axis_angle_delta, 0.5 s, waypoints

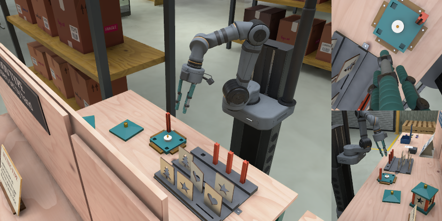R 446 -71 219, 32 -2 -95, -28 -96 -7, 33. Base. Camera 1196 726 914, -53 -65 -54, -76 64 -3

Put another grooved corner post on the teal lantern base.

position: -0.5 19.0 -3.1; rotation: 0.04 0.99 0.13 17.2
base: 0.0 0.0 0.0
